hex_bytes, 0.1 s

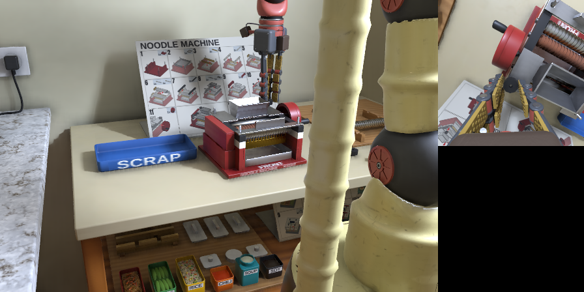R 136 294 1075, 0 100 -1, -60 0 -80, 26. Camera 432, 0 38 92, 100 0 0

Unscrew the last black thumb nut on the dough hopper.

8008008007FD7E954AD77
